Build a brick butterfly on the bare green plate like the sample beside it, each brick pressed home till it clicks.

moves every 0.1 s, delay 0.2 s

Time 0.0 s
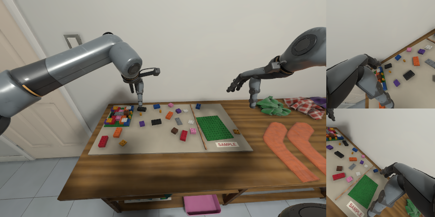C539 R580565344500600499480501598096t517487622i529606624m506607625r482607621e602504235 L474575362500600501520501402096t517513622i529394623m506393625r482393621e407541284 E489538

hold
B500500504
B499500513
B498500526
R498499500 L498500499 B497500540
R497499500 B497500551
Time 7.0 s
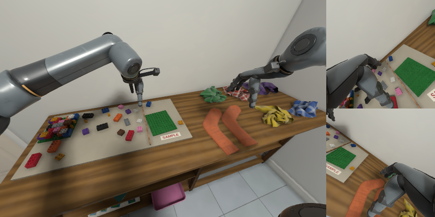C539 R580565344500600499480501598096t517487622i529606623m506607625r482607621e603504231 L474575361500600501520501402096t517513622i529394623m506393625r482393621e409541282 E489538

R501498496 L501498497 B517500510
hold
hold
hold
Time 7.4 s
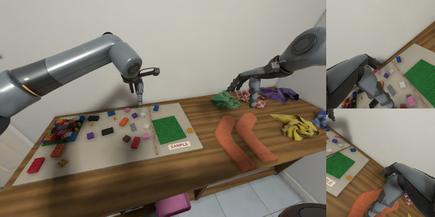C539 R580565343501600499480501598096t517487622i529606623m506607625r482607621e603503233 L474576361500600500520500402096t517513622i529394623m506393625r482393621e408541282 E489538

hold
hold
hold
hold
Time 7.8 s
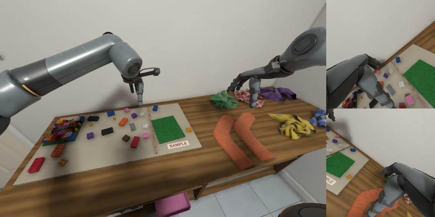C539 R580565344500600499480501598096t517487622i529606623m506607625r482607621e602504235 L474575362500600501520501402096t517513622i529394623m506393625r482393621e407541284 E489538

hold
hold
hold
R499502501 L499503501
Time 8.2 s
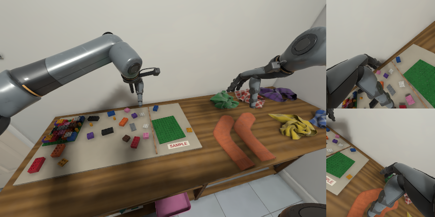C539 R580565344500600499480501598096t517487622i529606623m506607625r482607621e602504235 L474575362500600501520501402096t517513622i529394623m506393625r482393621e407541284 E489538

R500509500e500509500 L500509500e500509500
R500517499e500518500 L500517499e500518500
R500523499e500522500 L500523500e500522500
R500523501e500521500 L500523501e500522500
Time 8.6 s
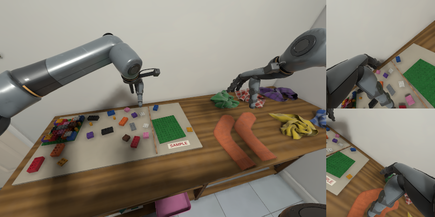C538 R580565344500600499480501598096t517487622i529606623m506607625r482607621e602502235 L474576362500600501520501402096t517513622i529394623m506393625r482393621e407540284 E489538

R500522500e500521500 L500521500e500521500
R500515500e500520499 L500515499e501518500
R500506499 L500507499
hold
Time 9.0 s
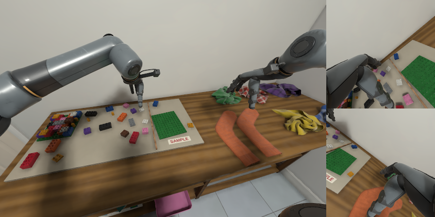C539 R580566344500600499480501598096t517487622i529606623m506607625r482607621e602503235 L474576361500600501520501402096t517513622i529394623m506393625r482393621e407540284 E489538

hold
hold
hold
E502500
E517499
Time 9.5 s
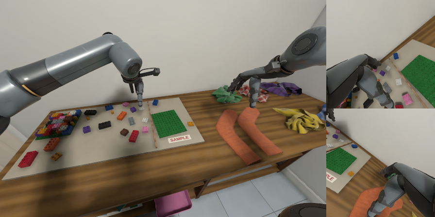C539 R580565344500600499480501598096t517487622i529606623m506607625r482607621e602504235 L474575362500600501520501402096t517513622i529394623m506393625r482393621e407541284 E489538

R500500500 E539498
E556496
E552497
hold
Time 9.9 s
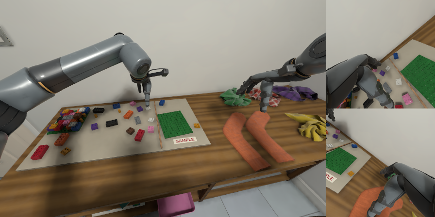C538 R591565336500600499490501599096t517487622i529606623m506607625r482607621e603504226 L487575363500600501511501401096t517513622i529394623m506393625r482393621e413541292 E494538

hold
hold
hold
hold
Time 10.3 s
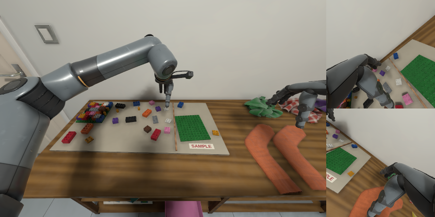C538 R606565322500600499504501600096t517487622i529606623m506607625r482607621e602504211 L507576364500600501496501400096t517513622i529394623m506393625r482393621e424541305 E503538

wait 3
L503501499499500498500
L507504496498501495500
L511508493496502492500e497506500
L516511489494502488500e497506500
L521512485491501484500e496510500
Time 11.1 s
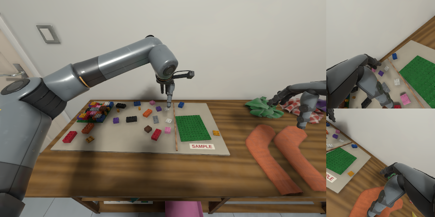C538 R606565321500600499505501600096t517487622i529606623m506607625r482607621e602504210 L509576363504600499495499400096t517513622i529394623m506393625r482393621e424542305 E503538

L525511482489501481500e495513500
L529509480487500477500e493515499
L531505477484498472500e493518499
L532500476480496469500e490519497
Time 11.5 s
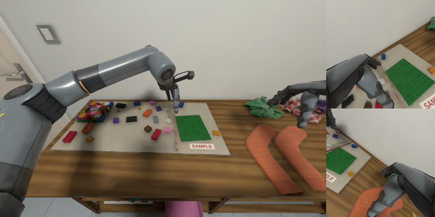C538 R606565321500600499505501600096t517487622i529606623m506607625r482607621e602504210 L519581357525596487491489401096t517513622i529394623m506393625r482393621e422546305 E503538

L531493477477494466500e490521497
L529484480474491463500e490524496
L525475486470487461500e490524495
L518467495465483461500e489525493
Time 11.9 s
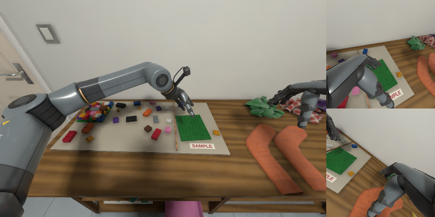C538 R606565321500600499505501600096t517487622i529606623m506607625r482607621e602504210 L534580346564568465486466407096t517513622i529394623m506393625r482393621e419554304 E503538

L510460506461481460500e490521493
L501457517457479460500e491519493
L493459527453478461500e493516494
L486461534450478462500e495513495
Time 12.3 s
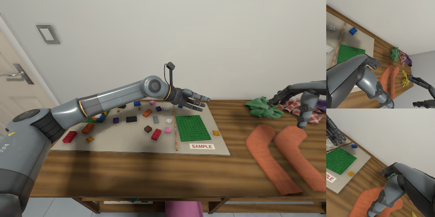C538 R606565321500600499505501600096t517487622i529606623m506607625r482607621e602504210 L544564343594501467476435428096t517513622i529394623m506393625r482393621e415563301 E503538

L481469538447480464500e496509496
L479477539444482465500
L479487539443484466500
L480497535443485467500
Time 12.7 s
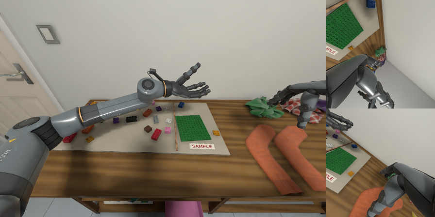C538 R606565321500600499505501600096t517487622i529606623m506607625r482607621e602504210 L538545359580443519448418475096t517513622i529394623m506393625r482393621e412568299 E503538

L480509532441485467500
L479519526441485468500e501502500
L476527521442483469500
L470533516442480470500
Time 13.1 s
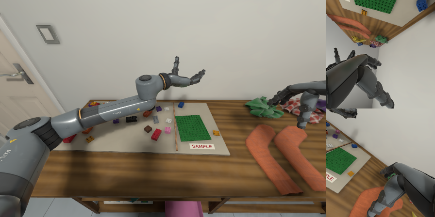C538 R606565321500600499505501600096t517487622i529606623m506607625r482607621e602504210 L528544377540459582413454519096t517513622i529394623m506393625r482393621e413569300 E503538

L462537511442476470500
L454536504447473472500
L448533498452471475500
L446527494459471479500e486509488
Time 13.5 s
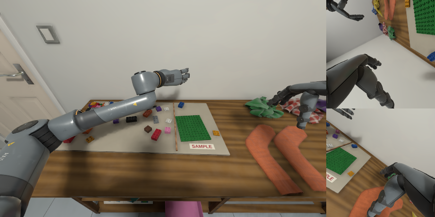C538 R606565321500600499505501600096t517487622i529606623m506607625r482607621e602504210 L513561385508530595401514504096t517513622i529394623m506393625r482393621e411571298 E503538

L445522490464471483500e486510487
L447519487469473486500e487509487
L451516484473475488500e487508487
L455513483476477490500e488507487
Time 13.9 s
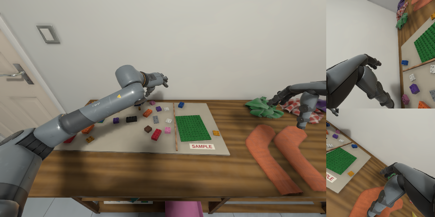C538 R606565321500600499505501600096t517487622i529606623m506607625r482607621e602504211 L490575381494582557420531448096t517513622i529394623m506393625r482393621e405575293 E503538

L461510482479480493500e490506489
L466507483483482495500e491504490
L472506485486485496500e492503491
L477504486488488497500e494502493
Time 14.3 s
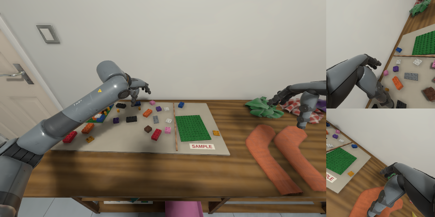C538 R606565321500600499505501600096t517487622i529606623m506607625r482607621e602504210 L470582372496598521448516416096t517513622i529394623m506393625r482393621e400579287 E503538

L483503489491491498500e496502495
L488502492494493499500
L494501496497496500500
L498501499499499500500
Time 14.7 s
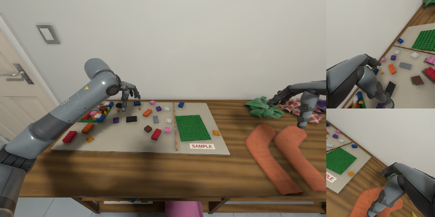C538 R606565321500600499505501600096t517487622i529606623m506607625r482607621e602504211 L460584366500600503465503406096t517513622i529394623m506393625r482393621e397580283 E503538

L500500500
hold
hold
hold
R498500502501499501500
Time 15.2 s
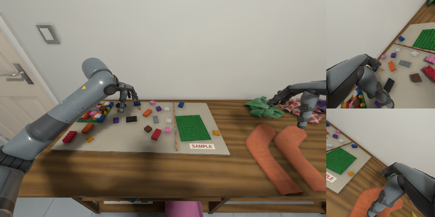C538 R606565321500600499505501600096t517487622i529606623m506607625r482607621e602504210 L459585364500600500469500405096t517513622i529394623m506393625r482393621e396580283 E503538

R493500507503497502500
R486499513506495504500e508505504
R478497520510493506500e511507505
R472494526514491508500e516512507
R467490530517490509500e520517510
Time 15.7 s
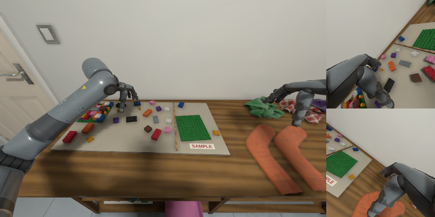C538 R603565325497600504500496600096t517487622i529606623m506607625r482607621e604506211 L459584364500600500469500405096t517513622i529394623m506393625r482393621e396580283 E503538

R464487533520491511500e523521513
R462483534522493513500e525525516
R463480534522496514500e526529519
R465478534521499514500e525533523
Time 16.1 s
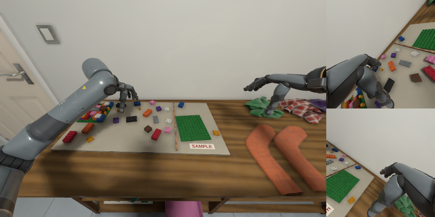C538 R588561338481595526489471595096t517487622i529606623m506607625r482607621e612512216 L459585364500600500468500405096t517513622i529394623m506393625r482393621e396580283 E503538

R469480532519503514500
R475485529515507514500e522540529
R477492526510509513500e519543533
R477505522503510511500e513544538
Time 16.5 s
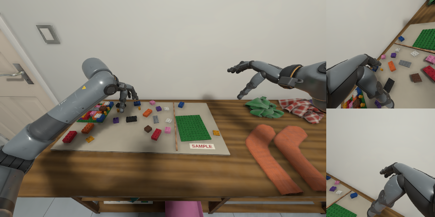C538 R573551353463577552496443582096t517487622i529606623m506607625r482607621e622525225 L459584364500600500468500405096t517513622i529394623m506393625r482393621e396580283 E503538

R478516518497511509500e508544538
R480524513491511505500e503541537
R485531508485512501500e498534536
R492533504482512498500e494523532
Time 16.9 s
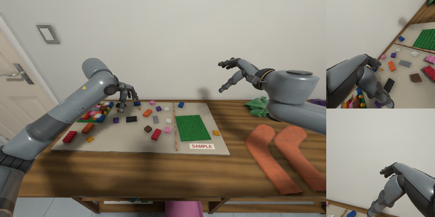C538 R563552364459567562518439577096t517487622i529606623m506607625r482607621e628543240 L459585364500600500469500405096t517513622i529394623m506393625r482393621e396580283 E503538

R497534501479511495500e493514529
R500533497478510492500e492509527
R500530492478508491500e491504525 Le500501500
R498527487479505490500e491502522 Le500501500
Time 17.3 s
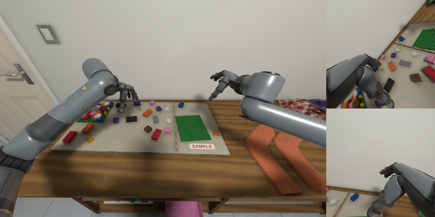C538 R559567365471582549531460586096t517487622i529606623m506607625r482607621e626555254 L459585364500600500469500405096t517513622i529394623m506393625r482393621e396580283 E503538

R496522484480503490500
R496518483482501490500
R496514485485500491500
R497510486487500492500
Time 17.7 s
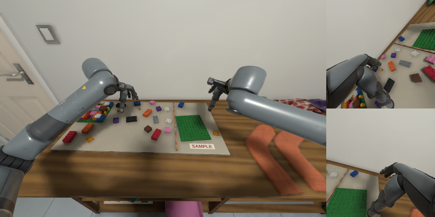C538 R559579359487597522535484592096t517487622i529606623m506607625r482607621e623556264 L459585364500600500469500405096t517513622i529394623m506393625r482393621e396580283 E503538

R498507489490499494500
R498504492493499496500
hold
R500500499
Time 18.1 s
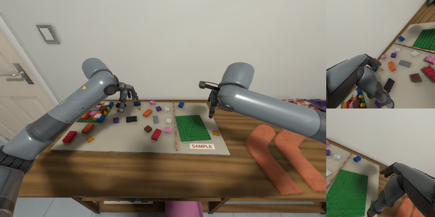C538 R558584353498600503533498594096t517487622i529606623m506607625r482607621e620555269 L459585364500600500469500405096t517513622i529394623m506393625r482393621e396580283 E503538

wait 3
Lr500501500
Lr502518501
Lr504548490
Lr505563462
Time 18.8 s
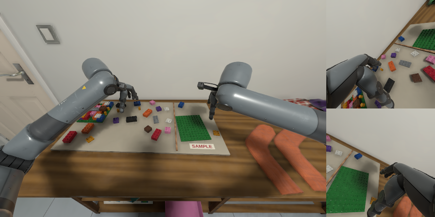C538 R558585352500600500533500594096t517487622i529606623m506607625r482607621e619555270 L459585364500600500468500405096t517513622i529394623m506393625r482393621e396580283 E503538

Lr503548450
Lr501521459
hold
Lr500501494
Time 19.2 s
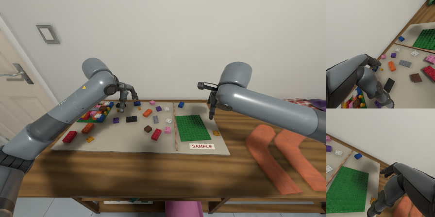C538 R558585352500600500533500594096t517487622i529606623m506607625r482607621e619555270 L459585364500600500469500405096t517513622i529394623m506393625r487457589e396580283 E503538

Lr500499496
Rm500495500r500499500
Rm500471496r502482501
Ri500499500m500446478r504452490
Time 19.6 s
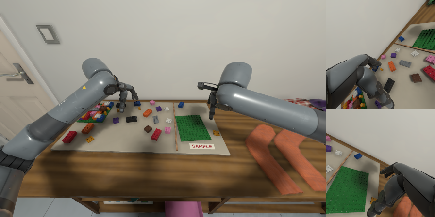C538 R558585352500600500533500594096t517487622i529606623m506607625r482607621e619555270 L459585364500600500469500405096t517513622i529394623m506393625r487461569e396580283 E503538

Rm500446461r505437462
Rm500466456r503454450
Rm500488470r501480461
Rr500497479
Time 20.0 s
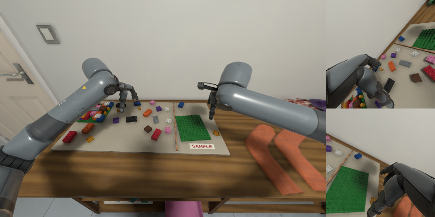C538 R558585352500600500533500594077t517487622i529605624m506556605r486560611e619555270 L459585364500600500469500405096t517513622i529394623m506393625r487460567e396580283 E503538

Rr500500492
R501500500t500502501i499494502r500500495 L500500501t500498501i500502501m500502500
R506501498t500507502i499487502 L500503505t500493502i499507501m500508500
R513503496500499500500t500511502i499484501 L501507511t500489502i499511501m500512500
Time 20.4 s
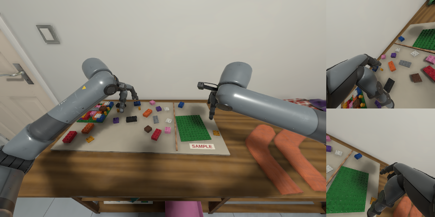C538 R558585352500600500533500594071t517487622i529605623m506544575r487540569e619555270 L459585364500600500468500405096t517513622i529394623m506393625r487460567e396580283 E503538

R524506492500498500500t500510501 L502513521t500490501i499512500m500512500
R534508489500497500500t500512500i499491499 L502517530t500488500i499511500m500512500
R543510486500496500500t500510500i499489500 L503522538t500490500i499512500m500512500
R549512484500496500500t500511500i499489500 L503526544t500490500i499512500m500512500
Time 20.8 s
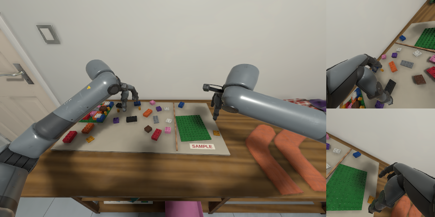C538 R564586350500600500532500595053t517497624i527589625m506544575r487540567e623554264 L459588370500600500468500405082t517503624i528405625m506404625r487460567e399580285 E503538

R550512484500495500500t500511500i500495500 L503527545t500488500i499512500m500512500
R550512484500495500500t500510500i500496500 L503528544t500489500i499512500m500512500
R550512484500496500500t500503500i500494500m500500499r500500499 L502527540t500490500i499511500m500512500
R550512484500496500500t500497500i500499500 L502526534t500491500i500505500m500505500
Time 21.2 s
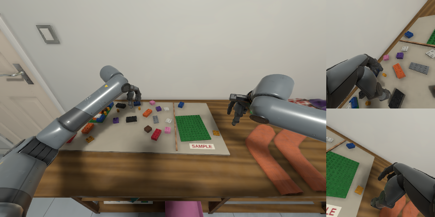C538 R581590344500600500526500596037t517508624i526578625m506544575r487540567e628543242 L460597385500600499468499405059t517493624i527418625m506417625r487460567e408581293 E503538

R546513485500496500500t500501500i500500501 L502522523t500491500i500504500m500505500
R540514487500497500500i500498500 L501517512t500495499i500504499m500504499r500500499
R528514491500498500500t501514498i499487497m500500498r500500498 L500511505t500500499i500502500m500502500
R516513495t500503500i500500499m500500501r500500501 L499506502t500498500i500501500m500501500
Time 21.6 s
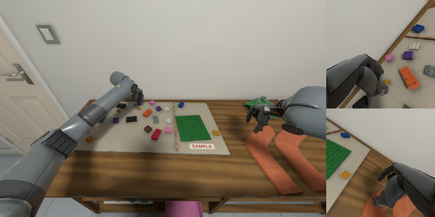C538 R605597337500600500519500598032t517512624i526576625m506544574r487540566e624528226 L461610402500600499468499405034t517479624i526429625m506428625r487460567e418581299 E503538

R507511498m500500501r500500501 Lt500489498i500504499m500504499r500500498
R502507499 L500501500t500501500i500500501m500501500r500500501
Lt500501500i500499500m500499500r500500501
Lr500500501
